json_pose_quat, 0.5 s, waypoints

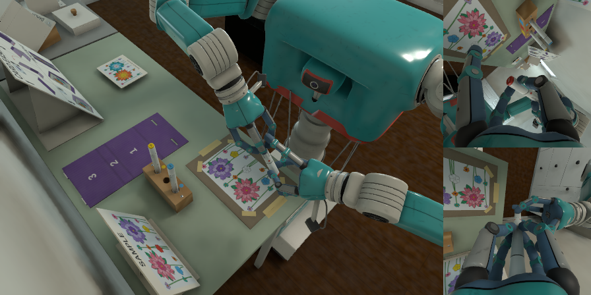R 441 59 253, -12 57 -81, 59 70 40, 11, tips 0 -11 122, 12 0 123, 0 13 123, -12 0 123. L 435 102 201, 15 -88 -45, 99 17 -1, 9, tips 0 10 122, 75 0 123, 0 -13 122, -96 0 109. Base. Camera 766 254 740, -43 -41 -80, -72 70 3
{"right": {"position": [0.441, 0.059, 0.253], "rotation": [0.150, -0.282, -0.910, -0.266], "gripper": 0.011, "thumb": [0.000, -0.011, 0.122], "index": [0.012, 0.000, 0.123], "middle": [0.000, 0.013, 0.123], "ring": [-0.012, 0.000, 0.123]}, "left": {"position": [0.435, 0.102, 0.201], "rotation": [0.398, 0.546, 0.652, -0.343], "gripper": 0.009, "thumb": [0.000, 0.010, 0.122], "index": [0.075, 0.000, 0.123], "middle": [0.000, -0.013, 0.122], "ring": [-0.096, 0.000, 0.109]}, "base": [0.000, 0.000, 0.000]}

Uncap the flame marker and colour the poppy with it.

{"right": {"position": [0.445, 0.027, 0.292], "rotation": [0.146, -0.284, -0.912, -0.258], "gripper": 0.000, "thumb": [0.000, 0.003, 0.113], "index": [-0.012, 0.001, 0.107], "middle": [0.000, -0.011, 0.107], "ring": [0.013, 0.001, 0.106]}, "left": {"position": [0.434, 0.104, 0.198], "rotation": [0.395, 0.547, 0.654, -0.341], "gripper": 0.000, "thumb": [0.000, -0.011, 0.107], "index": [0.074, 0.000, 0.123], "middle": [0.000, 0.018, 0.098], "ring": [-0.097, 0.000, 0.108]}}
